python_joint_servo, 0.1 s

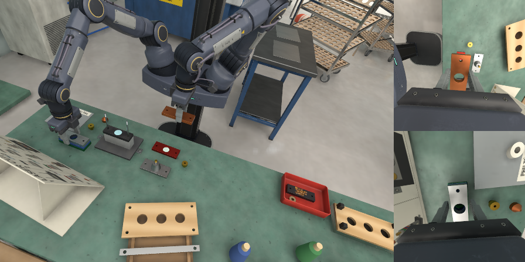R joints 12 56 1 68 -26 55 -85, 592 -301 838, 0 0 -100, -100 1 0, 52. L joints -13 31 11 92 -26 68 -55, 469 102 1031, 0 1 -100, 100 0 0, 42. Torso joints 535. Base. Camera 1032 253 1576, -68 -10 -73, -30 94 16
right.servo_j([0.202, 0.983, 0.026, 1.187, -0.455, 0.954, -1.482])
right.gripper.move(0.052)
left.servo_j([-0.222, 0.534, 0.192, 1.610, -0.460, 1.189, -0.962])
left.gripper.move(0.042)
torso.move(0.535)
base.move(0.000, 0.000, 0.000)

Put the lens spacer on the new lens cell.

right.servo_j([0.202, 0.984, 0.026, 1.186, -0.455, 0.955, -1.482])
right.gripper.move(0.012)
left.servo_j([-0.222, 0.532, 0.193, 1.608, -0.458, 1.192, -0.963])
left.gripper.move(0.032)
